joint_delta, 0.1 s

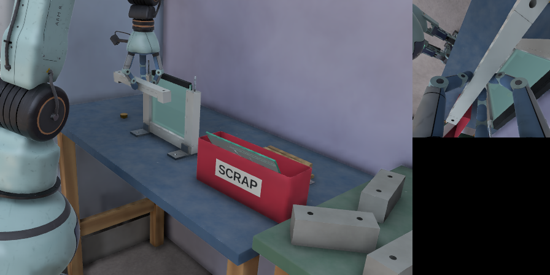R joints -42 -2 114 -9 59 31, 283 242 201, 0 1 -100, 97 25 0, 28, tips 0 -26 146, 16 11 144, -16 11 144. Torso joints 146. Base. Camera -85 -907 512, 42 83 -36, 90 -43 5

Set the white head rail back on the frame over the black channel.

R505505412506583482485t500513495i493492496m506491496
